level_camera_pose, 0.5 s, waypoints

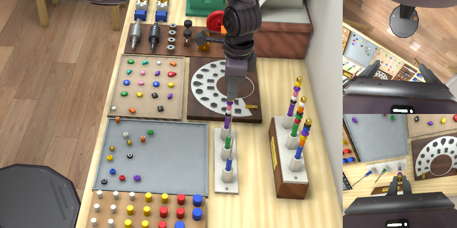R 163 754 870, 0 100 0, 14 0 99, 12. L -278 509 1105, 0 100 0, -42 0 91, 110. Base. Camera 922, 1 69 72, 100 -2 0
R541689467500600500514500599012 L431627526500600500458500591110 B500500500

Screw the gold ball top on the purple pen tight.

R541689467500600500522500598023
